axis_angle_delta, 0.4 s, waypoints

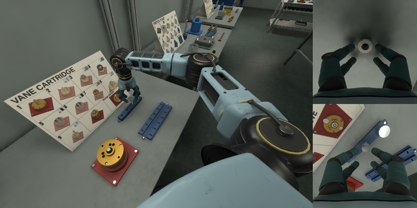R 564 -193 98, 0 0 -100, -33 -94 0, 28, tips 18 -22 131, 19 22 131, -19 22 131, -19 -22 131. L 482 453 25, 0 1 -100, 98 20 0, 43, tips 18 30 131, 19 -29 131, -19 -29 131, -19 30 131. Base. Camera 117 -44 572, 53 -38 -76, -58 -81 0

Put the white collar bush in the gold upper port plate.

right position: 0.0 0.0 0.0; rotation: -0.03 -0.05 1.00 0.8; gripper: 2.8; thumb: 0.0 0.0 0.0; index: 0.0 0.0 0.0; middle: 0.0 0.0 0.0; ring: 0.0 0.0 0.0
left position: 0.0 0.0 0.0; gripper: 3.1; thumb: 0.0 -0.7 -0.1; index: 0.0 0.6 0.0; middle: 0.0 0.6 0.0; ring: 0.0 -0.8 0.0
base: 0.0 0.0 0.0
